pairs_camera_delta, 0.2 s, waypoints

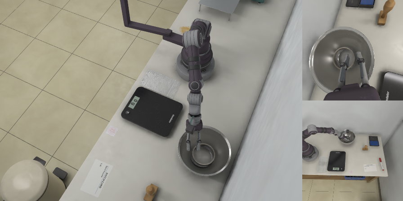R 152 164 1017, 3 91 42, -100 2 4, 21. Camera 1066, -4 -49 -87

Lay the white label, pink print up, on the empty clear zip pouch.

position x=-28 y=-19 z=-23 rotation rx=-3.3 ry=+8.9 rz=+3.6
